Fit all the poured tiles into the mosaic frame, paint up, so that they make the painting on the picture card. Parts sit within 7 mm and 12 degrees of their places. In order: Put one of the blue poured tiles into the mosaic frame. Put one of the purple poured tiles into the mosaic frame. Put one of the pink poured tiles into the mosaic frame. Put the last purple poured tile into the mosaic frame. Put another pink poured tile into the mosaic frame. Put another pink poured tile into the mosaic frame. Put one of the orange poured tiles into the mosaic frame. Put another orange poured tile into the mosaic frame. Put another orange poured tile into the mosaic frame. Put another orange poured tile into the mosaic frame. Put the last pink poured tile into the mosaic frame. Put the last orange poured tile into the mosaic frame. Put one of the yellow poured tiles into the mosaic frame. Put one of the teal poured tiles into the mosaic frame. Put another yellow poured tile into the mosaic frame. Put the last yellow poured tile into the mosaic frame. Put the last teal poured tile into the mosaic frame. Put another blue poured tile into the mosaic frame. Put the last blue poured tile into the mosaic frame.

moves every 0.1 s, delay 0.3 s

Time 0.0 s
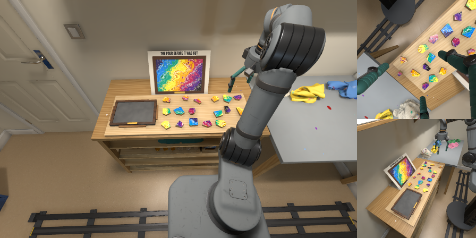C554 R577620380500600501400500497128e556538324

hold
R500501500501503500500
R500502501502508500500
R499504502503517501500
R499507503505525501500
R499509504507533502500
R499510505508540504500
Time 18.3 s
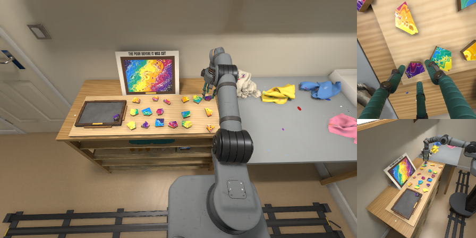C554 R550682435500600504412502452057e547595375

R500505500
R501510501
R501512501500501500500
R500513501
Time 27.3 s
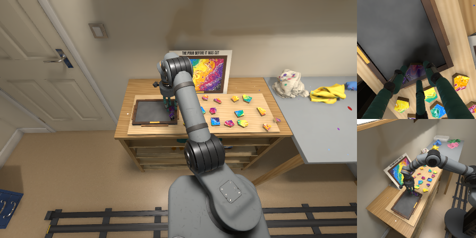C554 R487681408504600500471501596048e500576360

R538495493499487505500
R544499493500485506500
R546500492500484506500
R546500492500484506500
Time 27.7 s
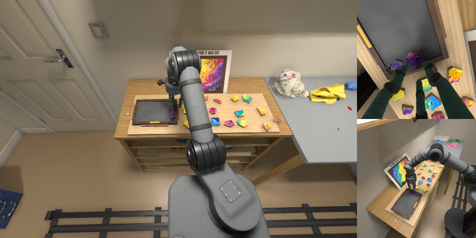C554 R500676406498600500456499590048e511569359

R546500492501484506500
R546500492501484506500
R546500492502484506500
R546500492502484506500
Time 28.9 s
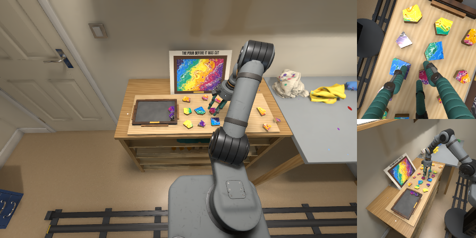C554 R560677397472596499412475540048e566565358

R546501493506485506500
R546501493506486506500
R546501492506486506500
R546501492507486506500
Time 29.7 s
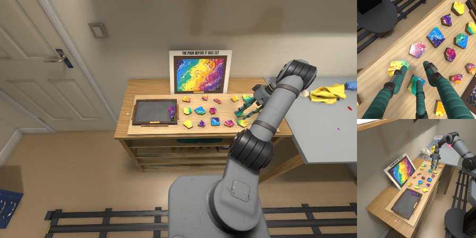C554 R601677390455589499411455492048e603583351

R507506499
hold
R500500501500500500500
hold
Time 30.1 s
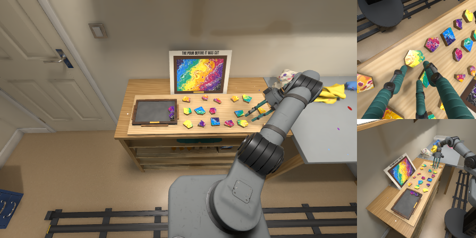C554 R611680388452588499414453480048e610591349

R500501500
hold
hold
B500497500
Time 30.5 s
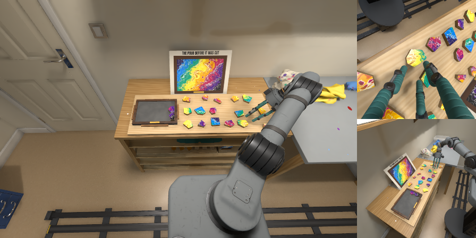C554 R611680388452588499414452480048e610591349

B499488500
R501500500 B499474500
B500461500
B500450500
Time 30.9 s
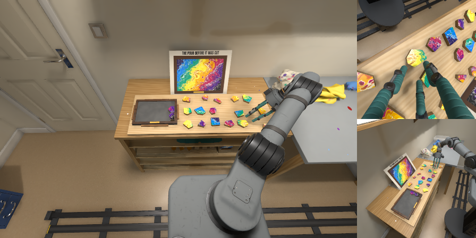C554 R611680388452588499414453480048e612591349

B500444500
B499442500
B499443499
B500447499
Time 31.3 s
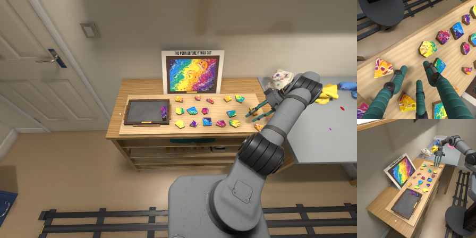C554 R611680388452588499414453480048e610591349

B500456500
B500467500
B500481500
hold
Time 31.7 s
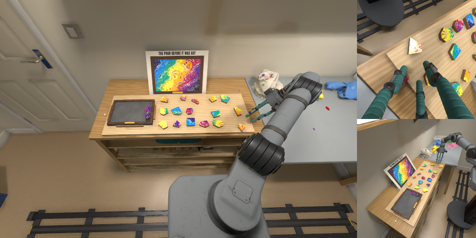C554 R610681388451587499415452480048e609592349

hold
hold
hold
hold
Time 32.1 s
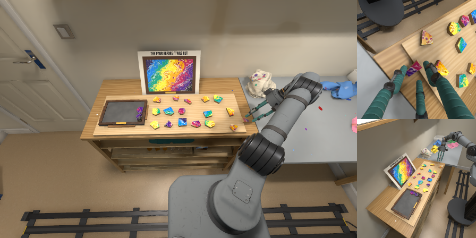C554 R611680388451587499415452480048e610592349

hold
hold
R501502501499501499496
R502504501499503499500
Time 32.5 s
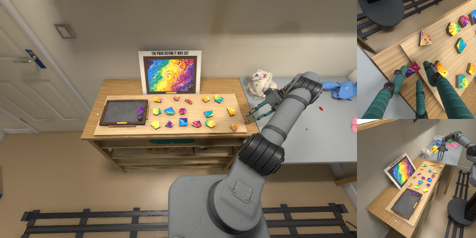C554 R611680388452588499414452480048e610591349

R500507501499503499500
R498510501499502499500
R493514501
R492517500500501500500
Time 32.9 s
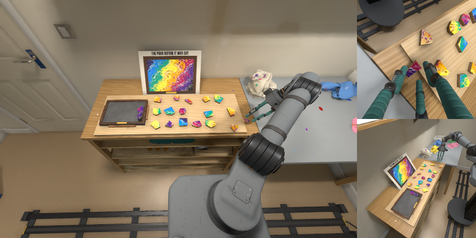C554 R611681388453588499413453483044e610592349

R493514500
R495509500
R498505500
hold
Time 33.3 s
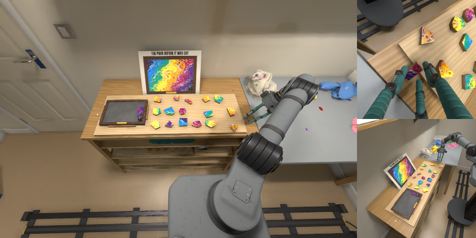C554 R608688389453588499413453485044e609594351

hold
hold
R500500500500500500479
hold
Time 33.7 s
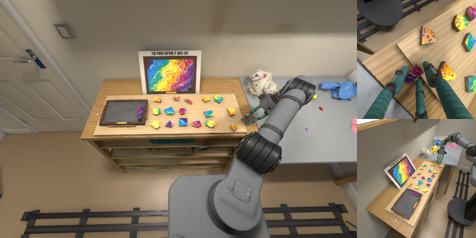C554 R607690389453588499413453484044e609595351

hold
hold
hold
hold
hold
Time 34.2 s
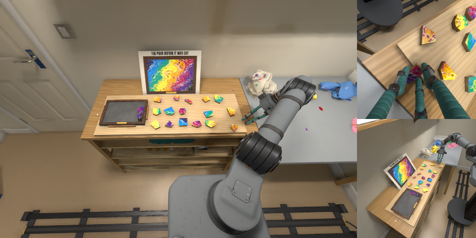C554 R607690389453588499413453484029e609595351

R500499500500500500493
R500494500
R500484500500500500504
R497478501499501499500
R492477502498503499500
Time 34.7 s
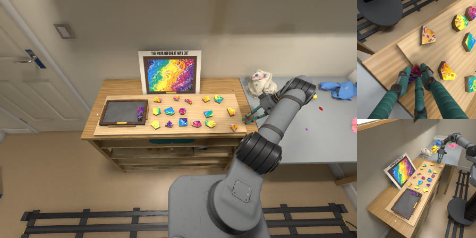C554 R607689389453588499413453484029e609594351

R483480505496506498500
R474484508495509497500
R466489511493512496500
R459495513492515495500
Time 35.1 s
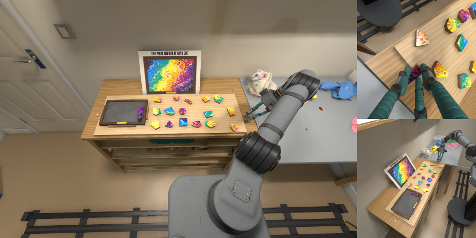C554 R605680389454589500412455489029e604584351

R456499515492517494500
R455500515493518493500
R456499514493518494500
R456499514493518494500
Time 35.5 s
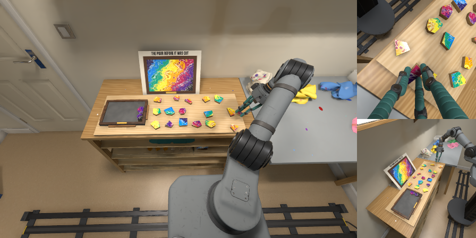C554 R589676395460592499409460512029e588575356

R456500515494518494500
R455500514494518494500
R455499514495519494500
R456499514495519494500
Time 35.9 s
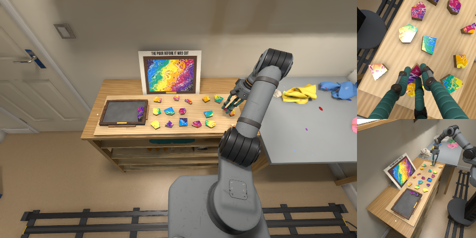C554 R569676401469595499413472541029e570570360

R456500515496519494500
R456500516497519494500
R455500515497519494500
R455500514497519494500
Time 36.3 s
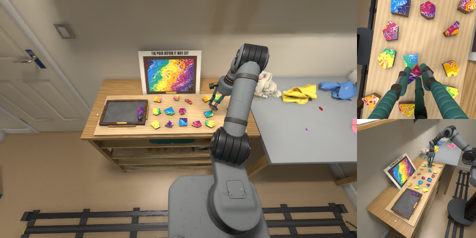C554 R549676407477597499427483566029e552568363

R456500514497519494500
R456500515498520494500
R456500515499520494500
R456500515499519493500
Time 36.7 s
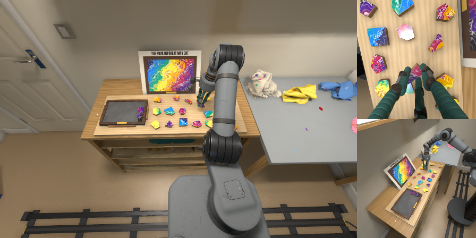C554 R529676414486599499448493585029e535571365

R458501514500518494500
R463504513501516495500
R472507510501513497500
R482509507500509498500
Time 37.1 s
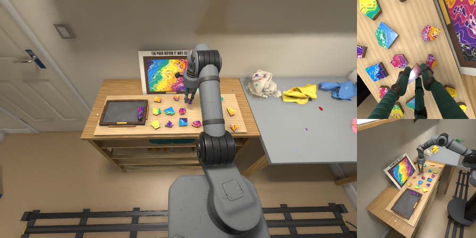C554 R509676420495600499475500597029e518580367

R490507505500504499500
hold
hold
hold
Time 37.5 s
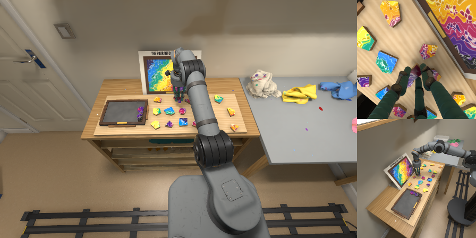C554 R498679424500600499492501600029e511589369

R500500500500501500500
hold
hold
B500504500
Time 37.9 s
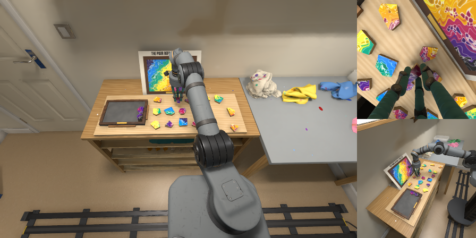C554 R498679424500600500492500600029e511589369

B500513500
B500525500
B500538500
B500548500
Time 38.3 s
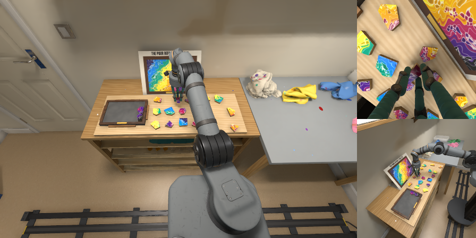C554 R497679424500600500493500600029e509589369

B500556500
B501560500
B501561499
B500559499
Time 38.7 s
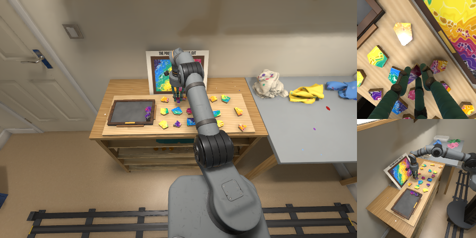C554 R498679424500600500493500600029e507589369

B500554500
B500546500
B500537500
B500525500
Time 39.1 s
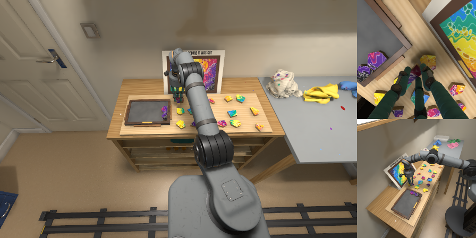C554 R498679424500600500493500600029e508589369

B500512500
hold
hold
R501500500
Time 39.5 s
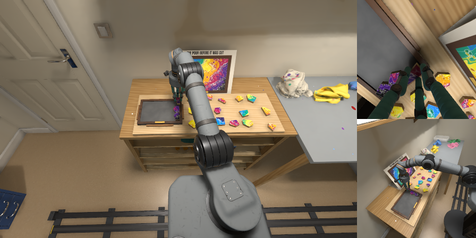C554 R498679424501600500493500600029e512589369

hold
hold
hold
hold
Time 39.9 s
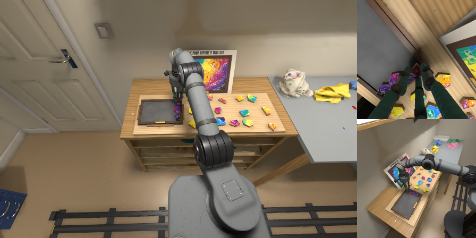C554 R498679424500600500493500600029e511589369

hold
R500502500500502500500
R500504500500503500500
R500506500
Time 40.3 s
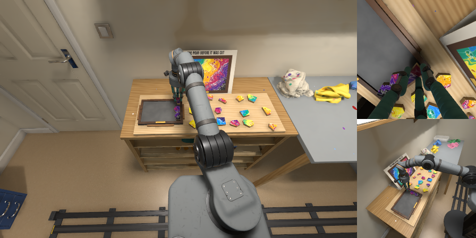C554 R498679424500600500493500600029e511589369

R500506500
R500505500
R500504500
R500504500
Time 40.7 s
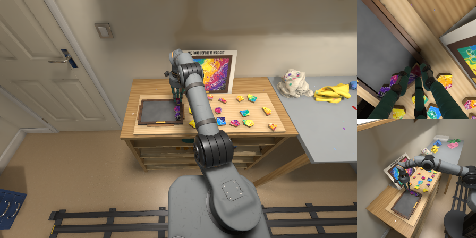C554 R498681424500600500495500600029e511591369

R499503500
R499503500
R499504500
R500505500
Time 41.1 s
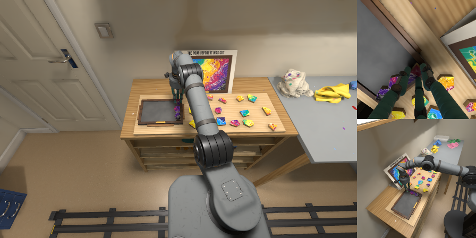C554 R498683424500600500495500600029e511591370

R500504500
hold
hold
R500500500500500500523
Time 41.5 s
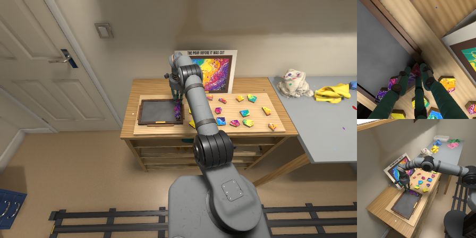C554 R498685424500600500495500600029e510593370

hold
hold
hold
hold
